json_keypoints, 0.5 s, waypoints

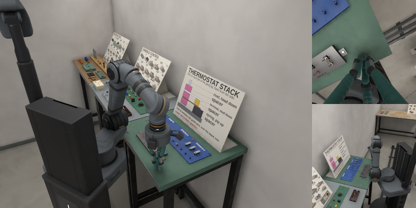R 122 -267 23, 0 0 -100, -36 -93 0, 10. Base. Camera -506 -617 713, 76 43 -48, 49 -87 -1
{"arm": {"points": [121.3, -266.5, 142.5, 126.9, -253.2, 22.5, 116.3, -280.8, 22.6]}, "base": [0.0, 0.0, 0.000]}

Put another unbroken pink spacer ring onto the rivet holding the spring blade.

{"arm": {"points": [182.7, -242.0, 177.1, 171.3, -223.3, 58.7, 167.5, -243.0, 57.7]}}
